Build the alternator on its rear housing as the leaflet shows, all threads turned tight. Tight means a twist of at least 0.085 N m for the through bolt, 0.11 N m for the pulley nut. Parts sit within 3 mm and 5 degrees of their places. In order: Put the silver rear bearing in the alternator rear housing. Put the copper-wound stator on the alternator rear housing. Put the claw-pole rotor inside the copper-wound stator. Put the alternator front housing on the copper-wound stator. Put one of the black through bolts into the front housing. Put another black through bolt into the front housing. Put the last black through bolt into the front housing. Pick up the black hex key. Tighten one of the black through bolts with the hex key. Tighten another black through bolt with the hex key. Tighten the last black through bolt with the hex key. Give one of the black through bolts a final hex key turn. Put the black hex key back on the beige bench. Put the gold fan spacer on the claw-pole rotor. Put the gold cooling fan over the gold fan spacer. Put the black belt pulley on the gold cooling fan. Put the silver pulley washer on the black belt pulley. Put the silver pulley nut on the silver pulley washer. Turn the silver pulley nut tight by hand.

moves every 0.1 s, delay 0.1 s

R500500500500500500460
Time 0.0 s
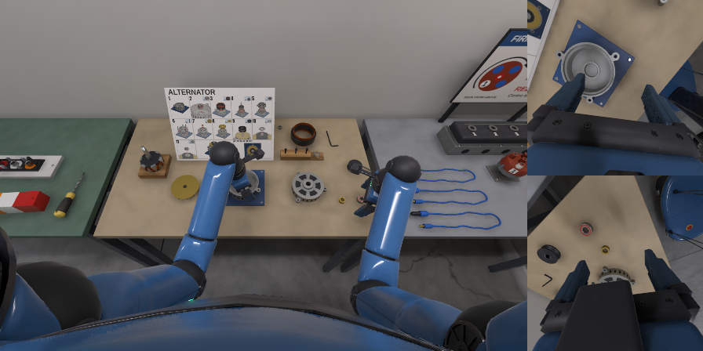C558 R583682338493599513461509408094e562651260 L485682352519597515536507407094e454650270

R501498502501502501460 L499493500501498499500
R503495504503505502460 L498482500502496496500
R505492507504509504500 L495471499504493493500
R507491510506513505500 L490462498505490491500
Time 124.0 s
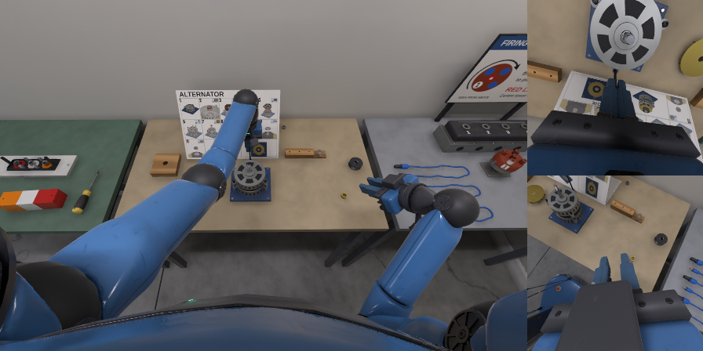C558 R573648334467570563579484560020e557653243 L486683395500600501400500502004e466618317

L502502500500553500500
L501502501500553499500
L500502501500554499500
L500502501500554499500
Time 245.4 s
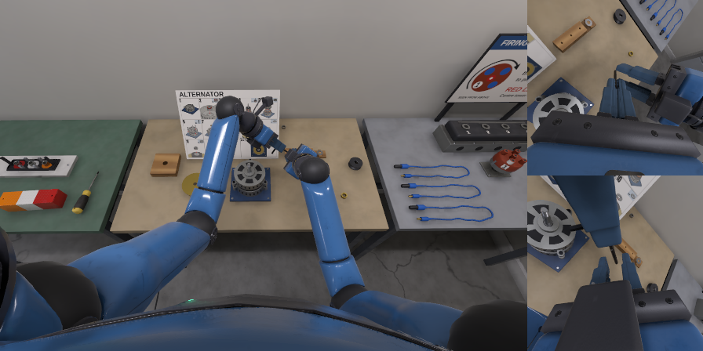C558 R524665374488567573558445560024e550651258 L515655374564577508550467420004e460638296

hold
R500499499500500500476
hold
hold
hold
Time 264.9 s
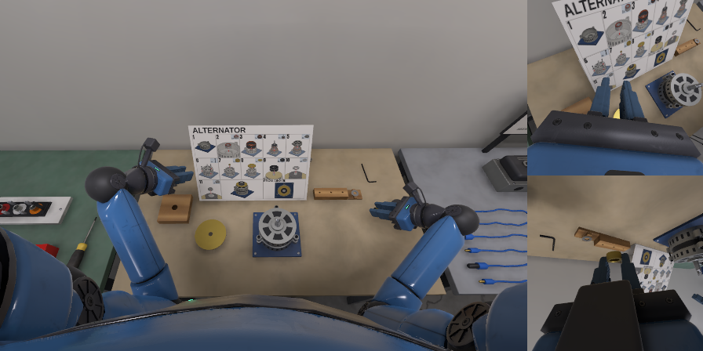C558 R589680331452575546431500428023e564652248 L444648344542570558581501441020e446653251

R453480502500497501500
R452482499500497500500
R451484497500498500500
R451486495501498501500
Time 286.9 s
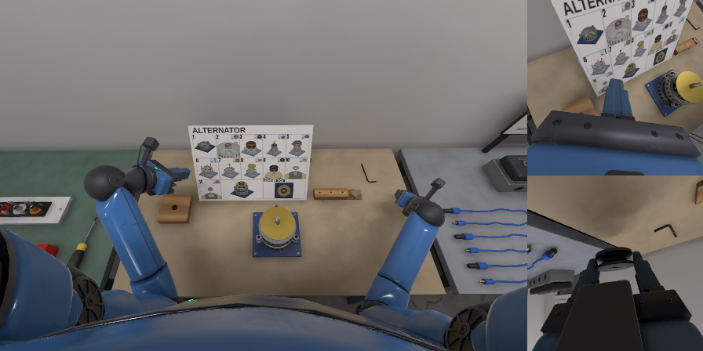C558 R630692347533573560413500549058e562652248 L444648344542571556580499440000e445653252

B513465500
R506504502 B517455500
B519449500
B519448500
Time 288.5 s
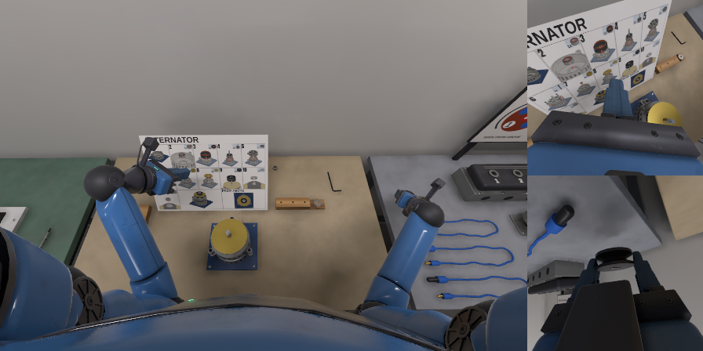C558 R629692347533572561413500549058e561652248 L443648344542571556580500440000e444653251

hold
R490496498500496500500
R481495497500491500500
R472494495500487500500
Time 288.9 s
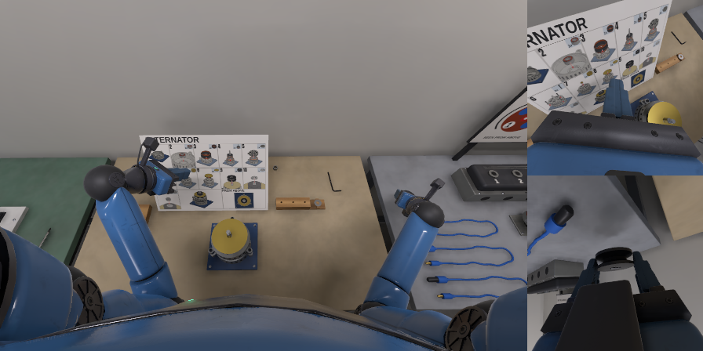C558 R628692347532572561411500546058e561653247 L444648344542571556580499440000e446653252

R464492493500484500500
R461490493501482500500
R460490492501481500500
R460490492500481500500
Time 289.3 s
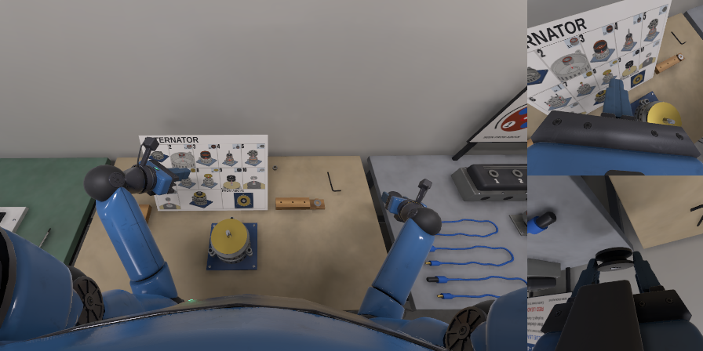C558 R613689344517572567403500524058e556653241 L444648344542571556580500440000e445653252

R459491492500482500500
R460491492500482500500
R460491492500481500500
R460491492500481501500
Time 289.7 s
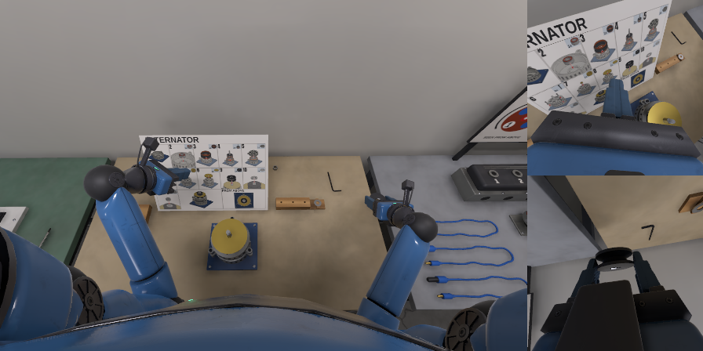C558 R593684340495572569400500493058e551653234 L444648344542571556580499440000e445653252

R459491491500482501500
R459491491500482500500
R460491491500481500500
R460492490500481501500
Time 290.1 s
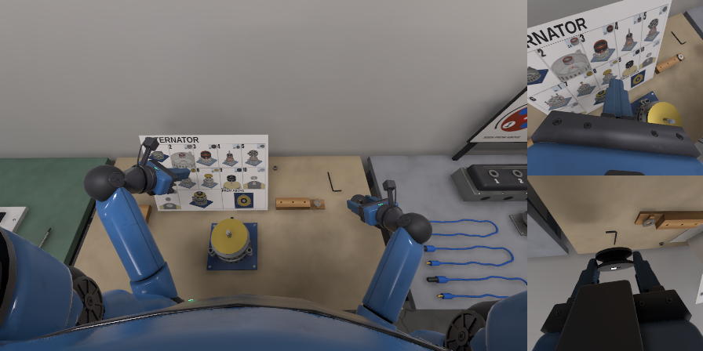C558 R577681337478572566405500469058e550653231 L444648344542571556580499440000e445653252

R460492490500481501500
R460491490500481500500
R460491490500482500500
R461492490500482501500
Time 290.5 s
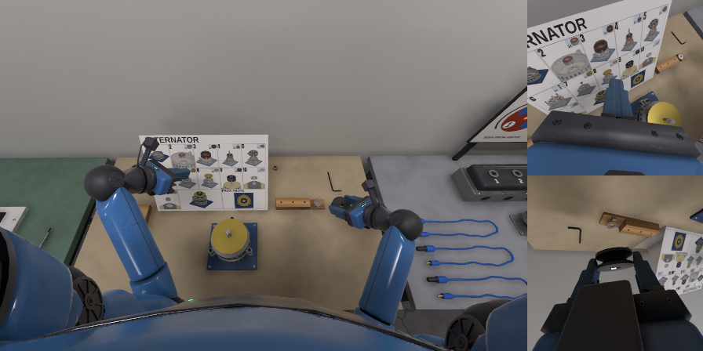C558 R559678333460572557418500443058e550652229 L444648344542571556580499440000e445653252

R461492490500481501500
R461491489500481500500
R461492489500482500500
R461492489500482501500
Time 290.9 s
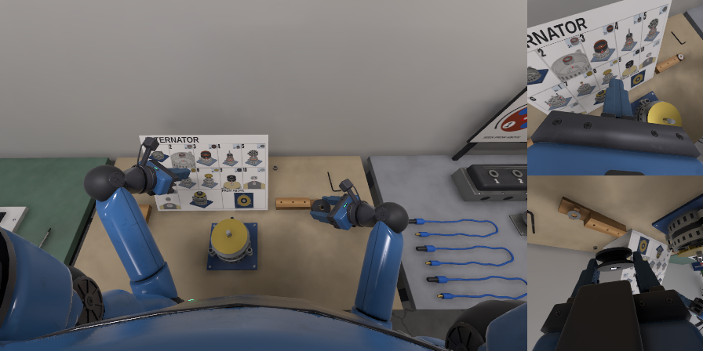C558 R542674328446572543438500422058e552653229 L444648344542571556580499440000e445653252

R461492489500482501500
R462492490500481500500
R462492489500481500500
R461492489500482501500
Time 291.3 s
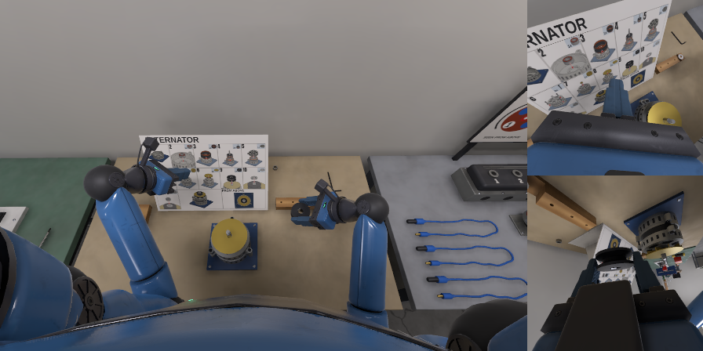C558 R524671323436572526462500408058e554653232 L444648344542571556580500440000e445653252

R462492489500482501500
R462492489500481500500
R462493489500481500500
R463493489500482501500
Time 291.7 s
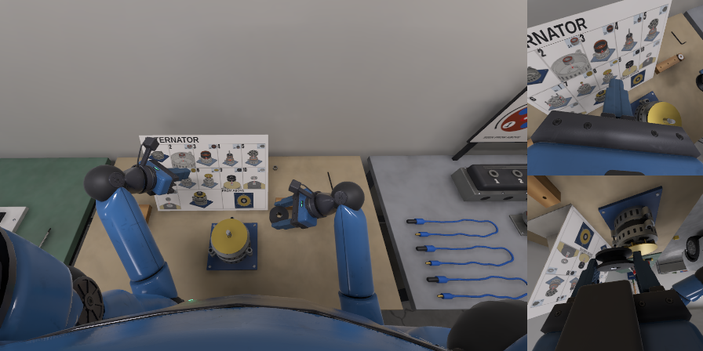C558 R507668318431572507490500401058e555653239 L444648344542571556580500440000e445653252

R463493489500482501500
R463494489500482500500
R463495489499482500500
R463495489499482500500
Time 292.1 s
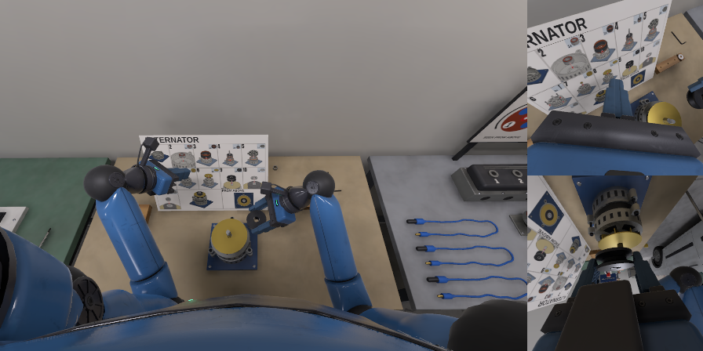C558 R491666313432572488518501402058e552653249 L444648344542571556580500440000e445653252

R464497490500482500500
R468500491500484500500
R474503493500487501500
R485505495500492501500
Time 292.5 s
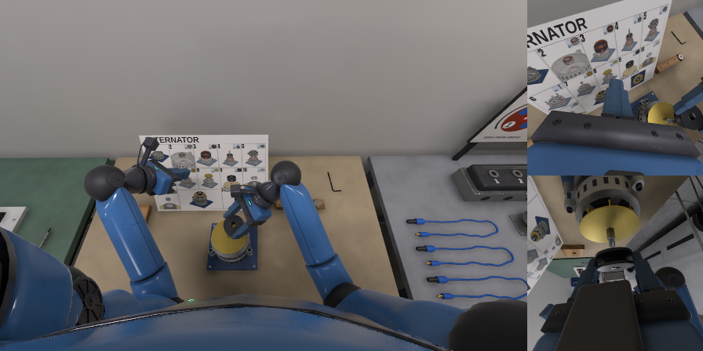C558 R475665308438572470544500410058e545650259 L444648344542571556580499440000e445653252

R495506498500497500500
R500504500
hold
hold
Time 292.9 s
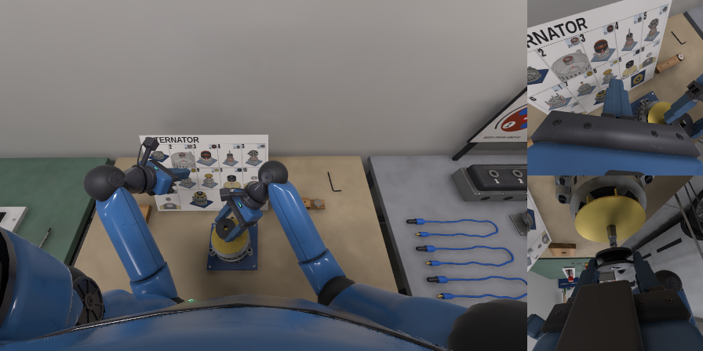C558 R471668307440572465551500414058e543650261 L444648344542571556580499440000e445653252

hold
hold
R501501500
R502502499500499500500
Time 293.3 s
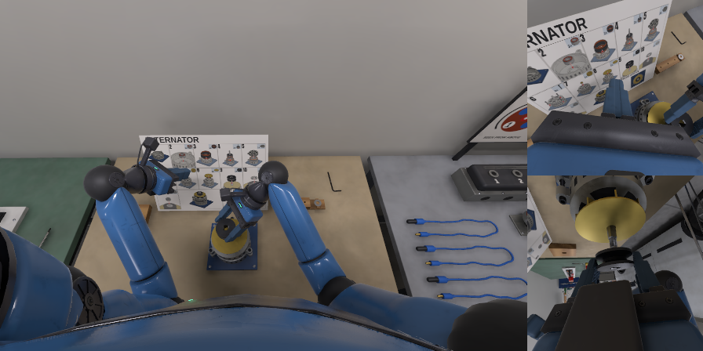C558 R471668307440572465550500414058e543650261 L444648344542571556580499440000e445653252

R502502499
R501502499
R501503500
R500504500
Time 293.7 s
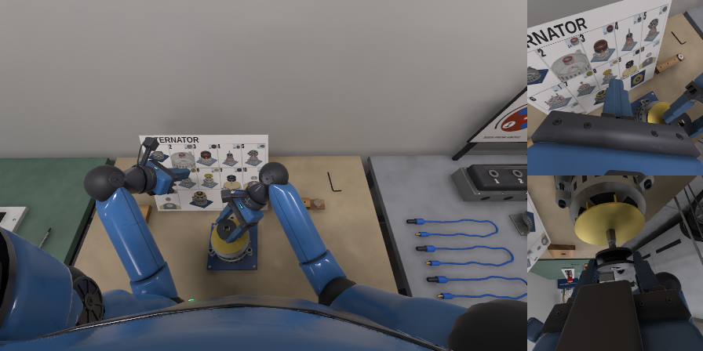C558 R471669307440572465551500414058e543650260 L444648344542571556580499440000e445653252

R500504500
R500504499
R500505499
R500505500
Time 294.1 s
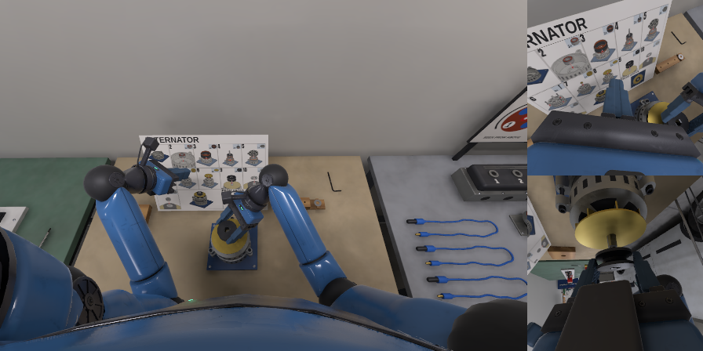C558 R471672307441572464551500414058e543650260 L444648344542571556580499440000e445653252

R500505500
R500505500
R500505500
R500504500
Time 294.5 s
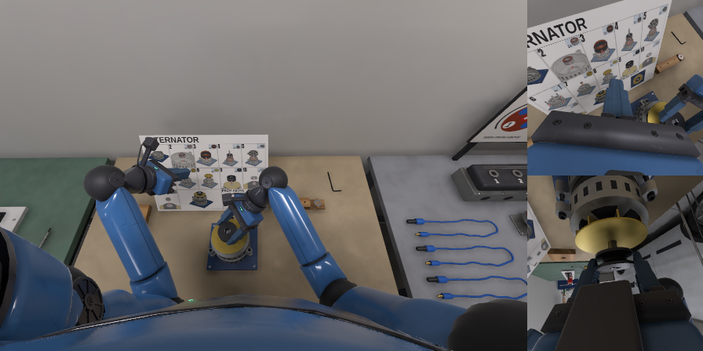C558 R471674307440572464551500414058e544650259 L444648344542571556580499440000e445653252

R500504500
R500505499
R500505499
R500504500
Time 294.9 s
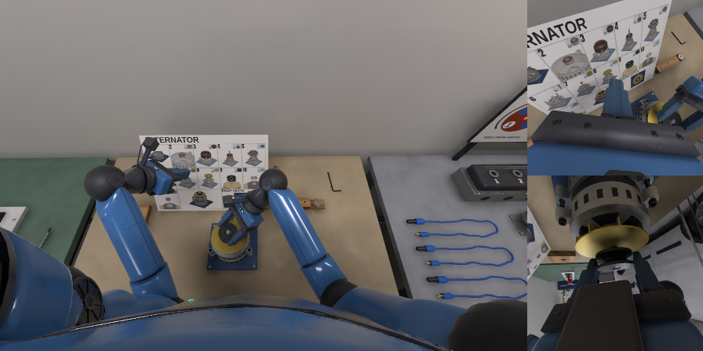C558 R471677307440572465551500414058e544650259 L444648344542571556580499440000e445653252

R500504500
R500505500
R500504500
hold
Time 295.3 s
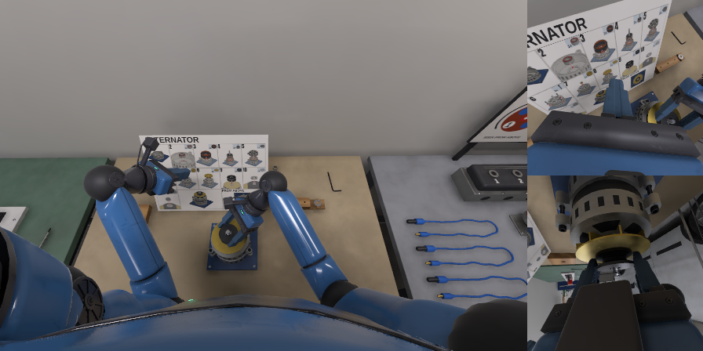C558 R471679307440572464551500414058e544650259 L444648344542571556580499440000e445653252

R500501500
hold
hold
R500499500
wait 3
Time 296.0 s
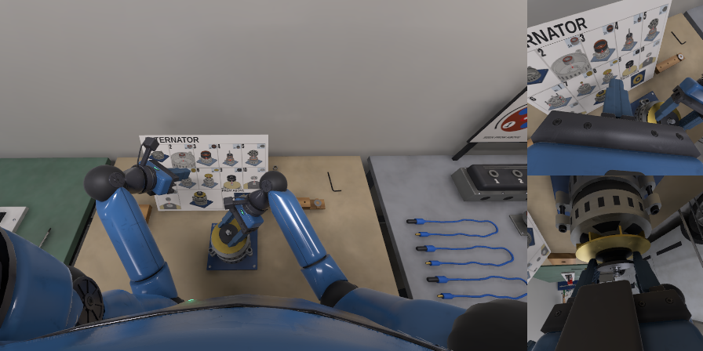C558 R471679307440572465551500414058e544650259 L444648344542571556580499440000e445653252

R500500500500500500512
hold
hold
hold
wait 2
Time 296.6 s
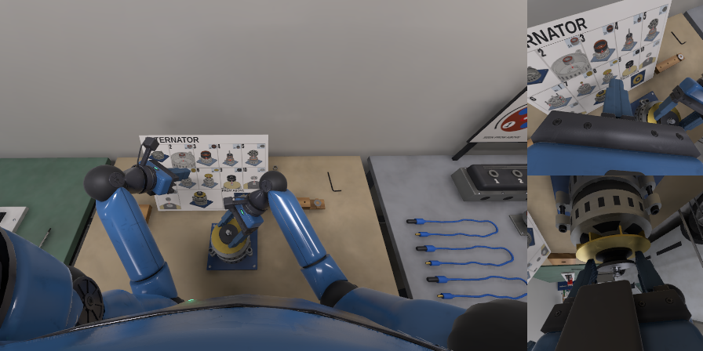C558 R471679307441572465551500414070e544650259 L444648344542571556580499440000e445653252

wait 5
R500500499
hold
hold
hold
R501489500
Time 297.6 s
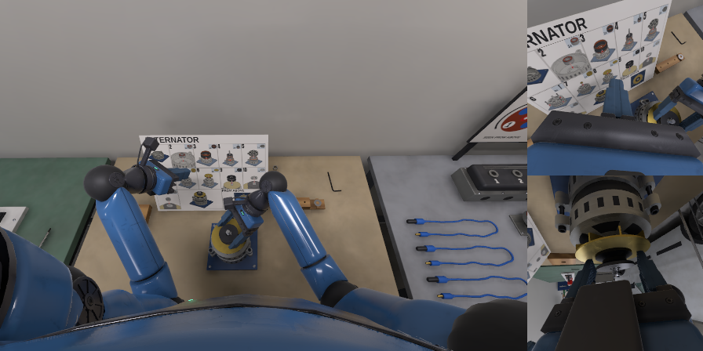C558 R471679307441572465551500414070e544650259 L444648344542571556580499440000e445653252

R502477501500501501464
R505469503500507500500
R509467506500513500500
R517472511500516500500
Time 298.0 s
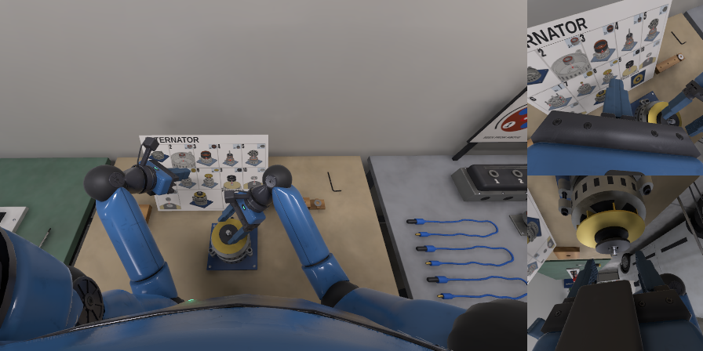C558 R474667308437572471542500409051e545651258 L444648344542571556580499440000e445653252

R525480515499517500500
R531490518499518500500
R534498520500518499500
R534504520500518499500
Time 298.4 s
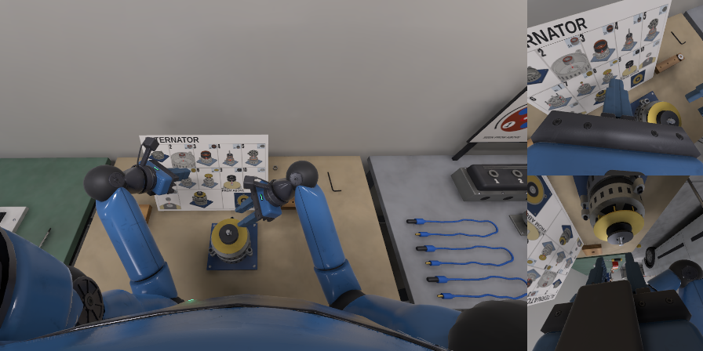C558 R485661315432572487519499402034e549652255 L444648344542571556580499440000e445653252

R533507519500518500500
R533509519500518500500
R534511519500518499500
R534513519500518499500
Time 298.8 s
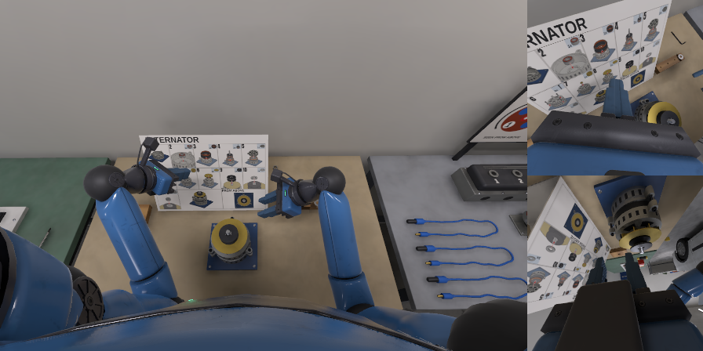C558 R500665324431572506490499400034e553653248 L444648344542571556580499440000e445653252

R533514519500518499500
R533515519500518499500
R533516519500518499500
R533517518500518499500
